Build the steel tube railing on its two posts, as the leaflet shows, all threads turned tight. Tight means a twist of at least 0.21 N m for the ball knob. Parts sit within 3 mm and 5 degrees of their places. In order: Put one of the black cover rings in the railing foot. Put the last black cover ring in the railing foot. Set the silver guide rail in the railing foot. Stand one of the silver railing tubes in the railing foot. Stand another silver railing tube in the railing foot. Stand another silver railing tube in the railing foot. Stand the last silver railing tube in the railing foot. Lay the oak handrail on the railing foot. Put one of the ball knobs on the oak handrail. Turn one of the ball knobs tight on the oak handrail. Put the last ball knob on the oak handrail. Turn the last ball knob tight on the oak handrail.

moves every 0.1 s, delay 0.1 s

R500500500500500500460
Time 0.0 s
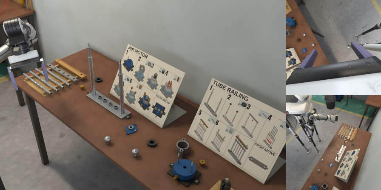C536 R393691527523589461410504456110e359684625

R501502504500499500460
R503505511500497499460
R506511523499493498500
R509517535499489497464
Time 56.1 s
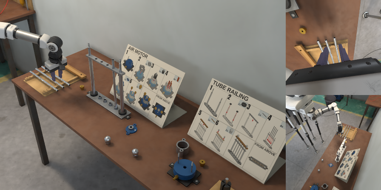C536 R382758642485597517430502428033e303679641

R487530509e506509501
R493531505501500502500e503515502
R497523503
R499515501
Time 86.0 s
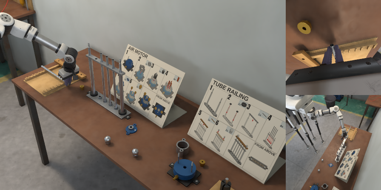C536 R392777661476594524429500430011e330673640

R505458495498498495500
R510451491497496491500
R515449487495494487500
R517449485494493485500e471487498
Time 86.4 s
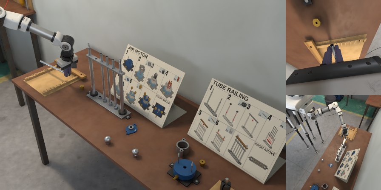C536 R396756657488598518433506426011e320660638

R518449485494492484500e469495499
R518449485494492483500e472495498
R518449485494493484500e475498498
R518448485494493484500e477505500
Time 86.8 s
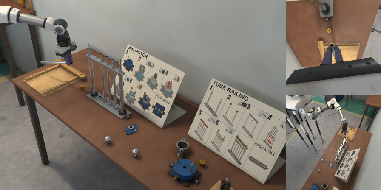C536 R404734650511599509445514418011e308658637

R518449486493493484500
R518449487494493483500
R518448486494493483500
R519448486494493484500
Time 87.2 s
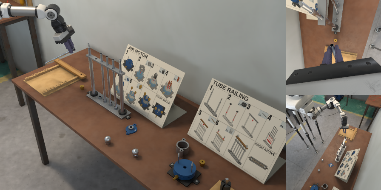C536 R411715645532595503457518412011e302659637

R519450486494492484500
R520451487494492483500
R520451487494493483500
R520451488494493484500
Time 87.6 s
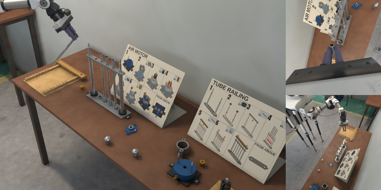C536 R420690639557582499474517405011e297656635

R520452489494493484500
R521453489494493483500
R521454489494492483500
R520455489494492483500
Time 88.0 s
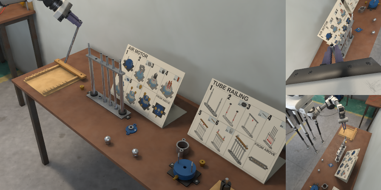C536 R428672635573568499487514402011e297655634

R520455490494493483500e505498500
R520454491494493483500e509503503
R521456491494492484500e510498501
R520462492495493485500e510495500
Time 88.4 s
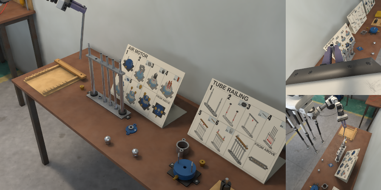C536 R438650630589545504502505400011e300653634

R517470494496494487500e512503503
R513488499497496492500e510509505
R508505504e505509504
R504509504500500499500e501505502
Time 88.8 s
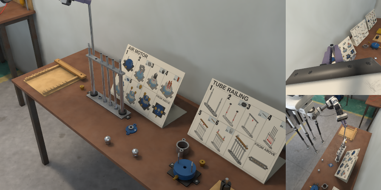C536 R444643629594534508508500400011e304654635

R502507502
R501504502
hold
R500501501
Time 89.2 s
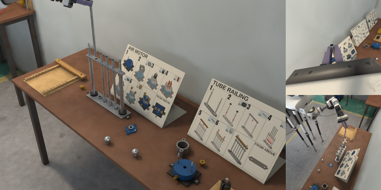C536 R445646630594534508508500400011e304656636

hold
hold
hold
R500503500
R501507499
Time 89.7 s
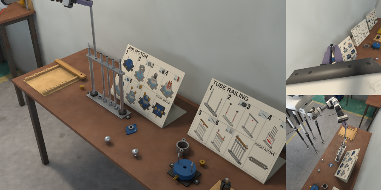C536 R445646630594534508508500400011e304656636

R501510500
R500510500
R500508500
R500505499
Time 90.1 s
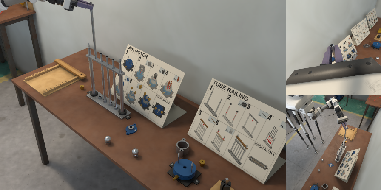C536 R445651630594534508508500400011e304658637

hold
hold
hold
R500508500
R500519500500499500500
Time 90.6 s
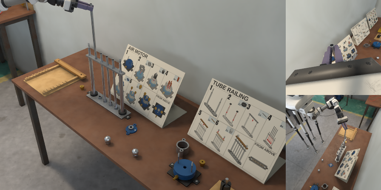C536 R445651630594534508508500400011e304658637

R500534501500498500500
R500546501500498500500
R500554501499498500500
R499556500499497500500
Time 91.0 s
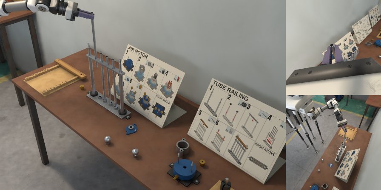C536 R445664630594533510510500401011e302663638

R499557500500497501500
R500556500500497501500
R500554500500498500500
R500551500500498500500
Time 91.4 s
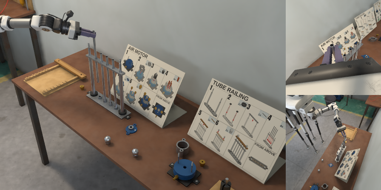C536 R445689630593534513514500401011e302680641

R500542500e499534499
R500532500500499500500e499524498
R500523500e499518498
R500517500
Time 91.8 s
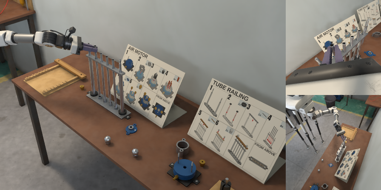C536 R445709629593533515516500401011e302698640

R500512500
R499508500
hold
hold
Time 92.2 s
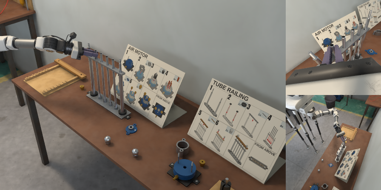C536 R445713629593533515516500401011e302701640

hold
R501502501500500501511
hold
hold
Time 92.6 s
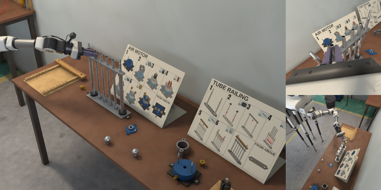C536 R445713629593533515516500401011e302702640

R500501500
hold
hold
hold
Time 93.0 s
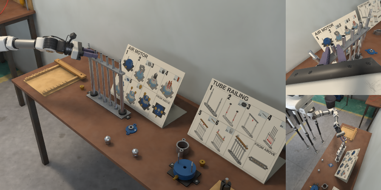C536 R445713629593534515516500401022e302702640

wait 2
R493497499
R484495496500500500533
R476495490500501502500e480489497
R474498482501502505500e480481498
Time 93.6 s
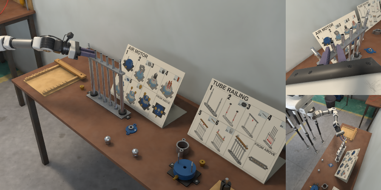C536 R440712628593534515516500401022e299701640

R480507470503504509500e491474501
R487516462504506514500
R490520469505508516500
R490521484505508517500
